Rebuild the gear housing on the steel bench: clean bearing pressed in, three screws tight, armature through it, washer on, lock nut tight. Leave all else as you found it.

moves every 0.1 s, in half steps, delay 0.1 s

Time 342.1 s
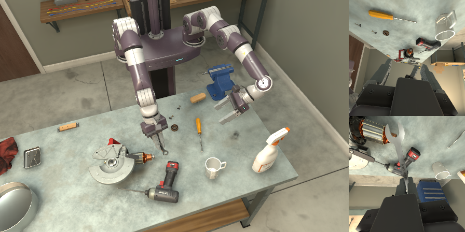C552 R470728391517592464584506554010e447641472 L534721426424563484513490401080e551668497

B501432499
B500434499
B500436499
B501439500
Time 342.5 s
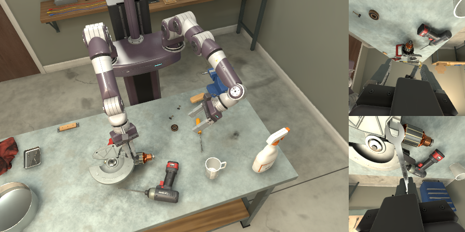C552 R441728382516592464584506554010e418641463 L506721417424563484513490401080e523668487

B501443500
B500446499
B500451499
B501455500
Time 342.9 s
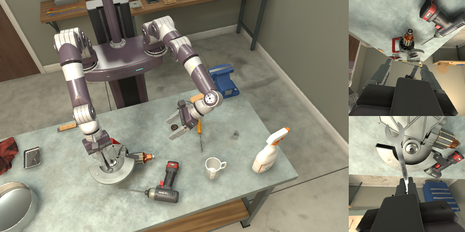C552 R417728374516592464584506554010e393641455 L481721409424563484513490401080e498668479

B501460500
B500464500
B500470500
B500476500
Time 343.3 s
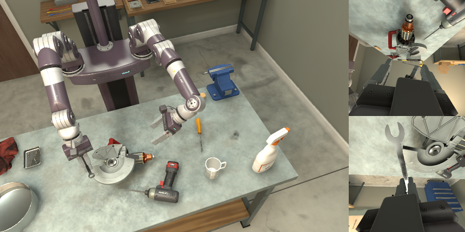C552 R401728369517592464584506554010e376641449 L465721404424563484513490401080e481668474

B500481499
B500487499
B500493500
hold
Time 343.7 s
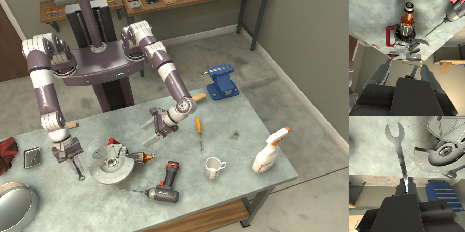C552 R393728366517592464584506554010e368641447 L458721401424563484512490401080e472668471

hold
hold
hold
hold
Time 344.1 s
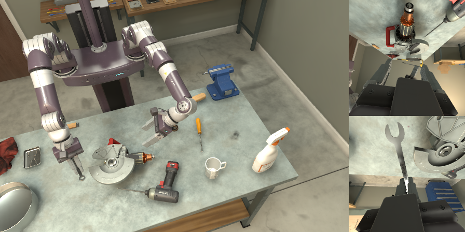C552 R394728367516592464584506554010e367641447 L458721402424563484513490401080e472668471

hold
R498506502e500512498 L497506504e500514498
R500522502e500528498 L499522504e500530498
R500538502e501542496 L500538502e501544496
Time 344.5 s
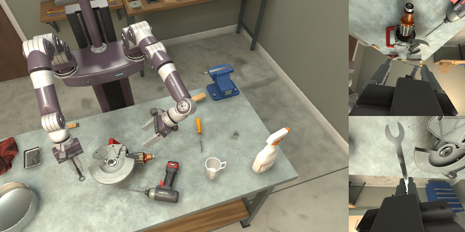C552 R394730367516592464584506554010e367642447 L458722402424563484512490401080e472668471

R500544502e501546496 L500544502e501548496
R500544502e501546496 L498544502e500546498
R499536504e500542498 L497536504e500544498
R499520504e500532502 L499520504e500534498
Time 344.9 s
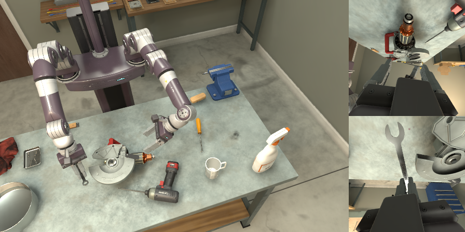C552 R394740366516592464584506554010e367651446 L458732401424563484513490401080e472678471

L499506504
hold
R498496502
hold
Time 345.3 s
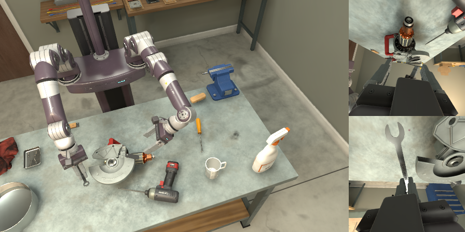C552 R394741367516592464584506554010e367655447 L458734402424563484513490401080e472681471

hold
R491492492493498503500 L499516508501500484500
R479482480482494507500 L498534514504498468500
R464468465470490511500 L497538518505498462500
R454456451459486515500 L499536518504498464500
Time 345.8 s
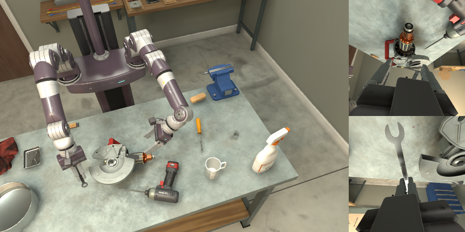C552 R392740364515590458583512555010e367654447 L458738403431571484512490401080e469678472

R448440440448480519500 L500522512502500478500
R449428436441476524500 L501506504502500490500
R463428447445474523500
R477432459452472518500 L500498502500500500500
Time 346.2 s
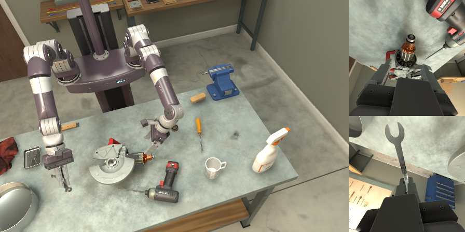C552 R381728351511571430570544556010e362650450 L458744405445582486511490401080e465673473

R481432468452470518500
R490430474447466521500e477526516
R502432480447462523500e480510500
R510438488447458523500
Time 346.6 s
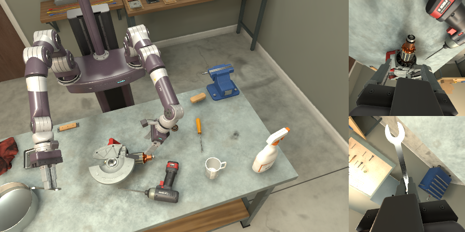C552 R378713343522544413548573549010e356657456 L458743405445582486511490401080e465673473

R524452502451452522500
R534468514456448520500
R538486525462446522500
R540506536464442522500
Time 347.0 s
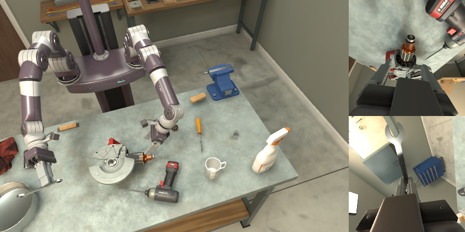C552 R384703343552515416516595527010e350660452 L458744405445582486511490401080e465673473

R541526544467438523500
R539546552474436522500
R530564560480436521500
R521578567486434520500
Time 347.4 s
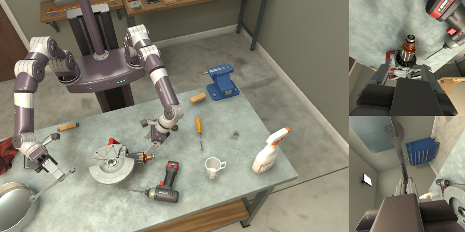C552 R391708351580510441493599508010e347667446 L458744405445582486511490401080e465673473

R508588570490432521500
R491602574496430522500
R479604571500434520500
R476600567505442517500
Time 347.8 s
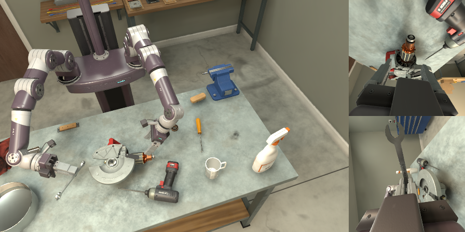C552 R393730368597523492477597491010e342690433 L458744405445582486511490401080e465673473

R480584557507452516500
R490564543506464513500
R503544531503478509500
R511524518501490504500
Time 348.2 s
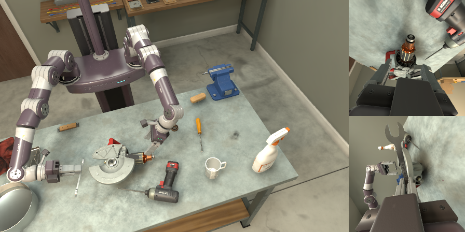C552 R389745378592532523471595487010e342705430 L458744405445582486511490401080e465673473

R512508510
hold
R501498504500500500500
hold
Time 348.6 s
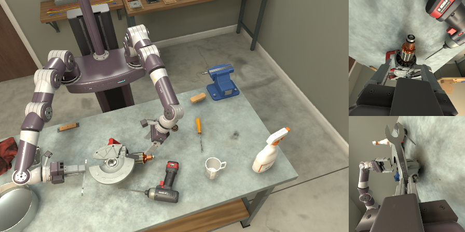C552 R391749380590533527470594486010e343708429 L458744405445582486511490401080e465673473

hold
hold
hold
R501496504
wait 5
R501498506
hold
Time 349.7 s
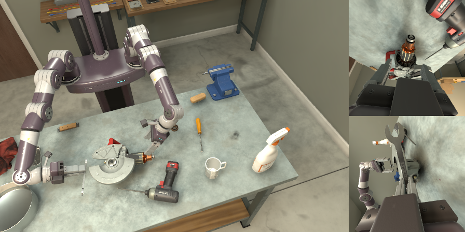C552 R391749380590533527470594486010e343708429 L458744405445582486511490401080e465673473

hold
R501496504
hold
L498502502
L494508501
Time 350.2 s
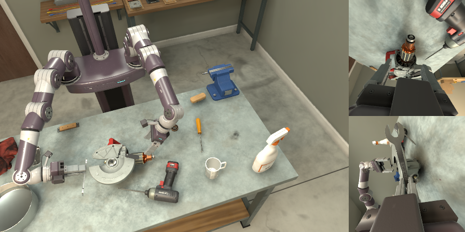C552 R391749380590533527470594486010e343708429 L458744405445582486511490401080e465673473

L486520499
L480532498
L472542495
L467550492
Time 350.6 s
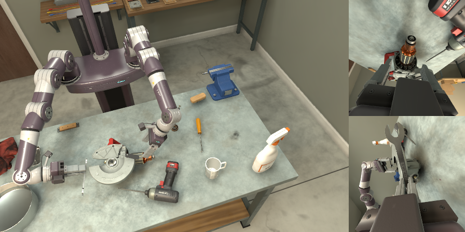C552 R391749380590533527470594486010e343708429 L454749404445582486511490401080e464675472

L465552492
L467548494
L470544497
L474538497
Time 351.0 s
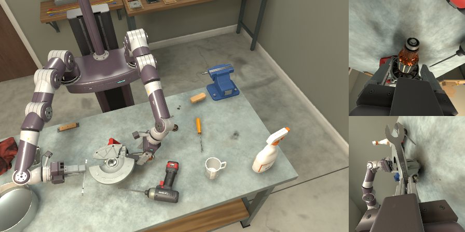C552 R391749380590533527470594486010e343708429 L447761402445582486510490401080e460682469

L478530496
L484522497
L488514500
L491510503
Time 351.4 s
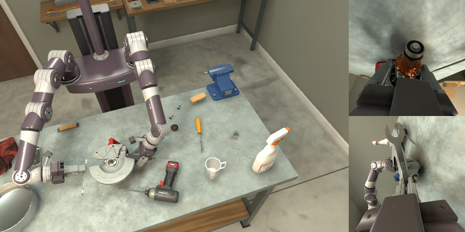C552 R391749380590533527470594486010e343708429 L442768400445582486511490401080e458687467

L496504501
L500500502
hold
hold
L502498502500498500460
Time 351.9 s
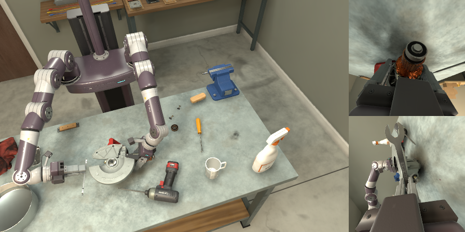C552 R391749380590533527470594486010e343708429 L442769400445582486511490401080e458687467

L502498502500500500460
L501498504500500500460
L499498504500500500490
L499498504500500500490
L499498504500500500490
hold
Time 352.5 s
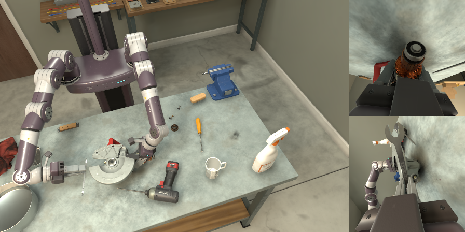C552 R391749380590533527470594486010e343708429 L442769400445582485511490401062e457687467

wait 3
L501500504499500504500
L501502504499500508500
L503504505498500512500
L505506505499500514500
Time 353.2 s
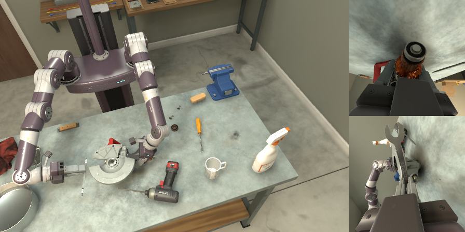C552 R391749380590533527470594486010e343708429 L442769400442580485511490401062e458688467

L505508505499500514500
L500496502499500494500
L498494502
hold
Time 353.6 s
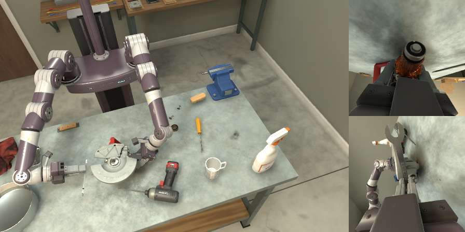C552 R391749380590533527470594486010e343708429 L442769400441579485512490401062e460690467

hold
hold
hold
hold
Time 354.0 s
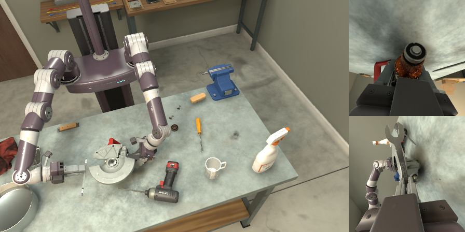C552 R391749380590533527470594486010e343708429 L442768400441579485511489401062e459689467

hold
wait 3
R509500506
R515502507
R525504507
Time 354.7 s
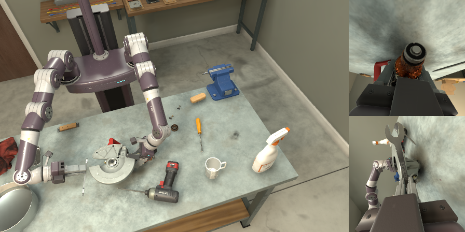C552 R392749380590533527470594486010e344708429 L442768400441579485511489401062e459689467

R535508506
R543512510498500500500
R554518514
R560522515
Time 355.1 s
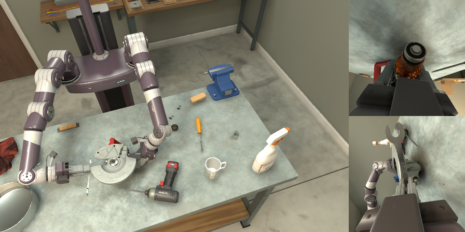C552 R396750380591532526471594485010e346708429 L443769401441579484513490401062e460689467

R560522517
R554522518
R502498502500500500500 L500498502500500500500
hold
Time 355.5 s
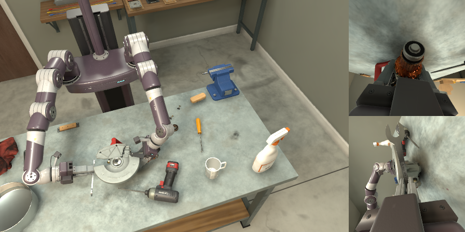C552 R399751380591531526471595486010e348708429 L445769401441579484514490401062e461689468

L500500500
hold
hold
R497496506
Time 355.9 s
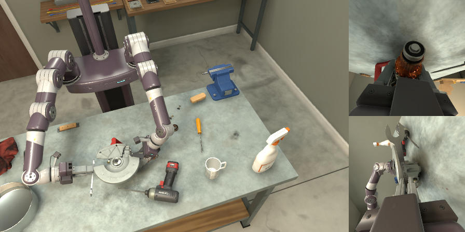C552 R399751379591532526471595486010e348708429 L445769401441579484514490401062e461689468

R491494504
R491494503
R495496503 L500500500499500504500
L500502500499500508500
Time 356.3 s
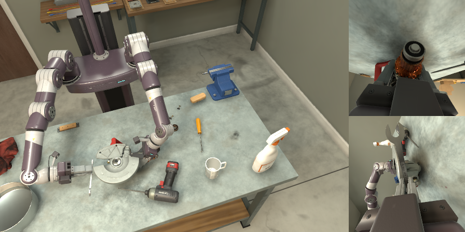C552 R398750380591532526471595485010e347708429 L445769401441579484513490401062e461689468

L498504500498500510500
L496506499498500512500
L496508497498500514500
L494508497498500514500
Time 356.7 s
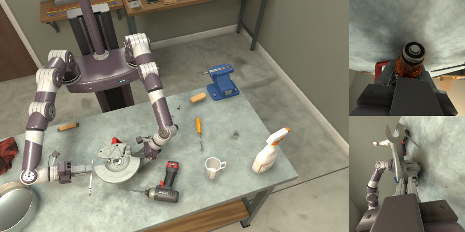C552 R398750380591532526471595485010e347708429 L445769401435574483514490401062e462691467

L491510496498500514500
L489510496498500514500
L488510498499500514500
L490510498500500512500
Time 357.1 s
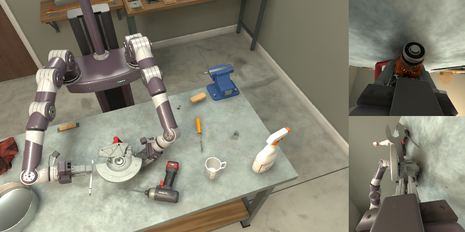C552 R398750380591532526471595485010e347708429 L445770401428567483514490402062e465696467

L488510498498500510500
L488508500499500506500
hold
hold
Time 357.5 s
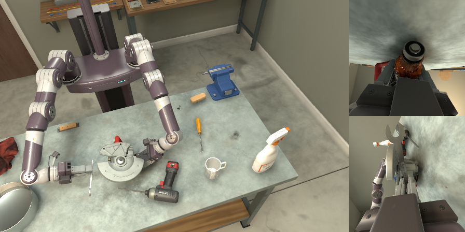C552 R398750380591532526471595486010e347708429 L445771400424562483514490402062e466701466

L490502500500502500500
hold
hold
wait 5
R494498501
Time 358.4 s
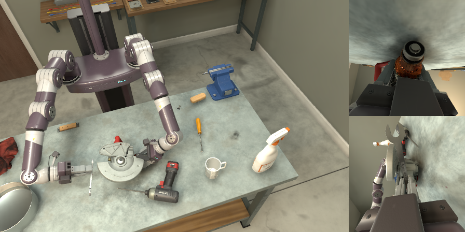C552 R398750380591532526471595485010e347708429 L445771400424562483514490401062e466702466

hold
hold
hold
R503500505496498499500 L491502503
R509502506494496499500 L493502503
